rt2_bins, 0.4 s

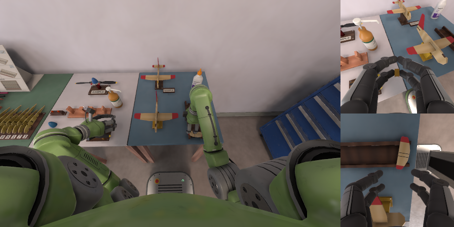R 395 -120 113, 1 1 -100, -100 -1 -1, 61, tips 18 -39 146, 18 38 146, -18 38 146, -18 -38 146. L 391 290 191, 69 -26 -67, -35 -94 0, 0, tips 18 6 146, 18 -7 146, -18 -12 147, -18 11 147. Base. Camera 100 -1 713, 53 -1 -85, -2 -100 0

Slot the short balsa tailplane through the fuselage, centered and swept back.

0 114 95 101 128 127 126 131 128 128 128 128 128 128 128 128 128 128 128 128 128 128 128 128 128 128 254 128 128 128 128 128 128 128 128 128 128 128 128 128 128 128
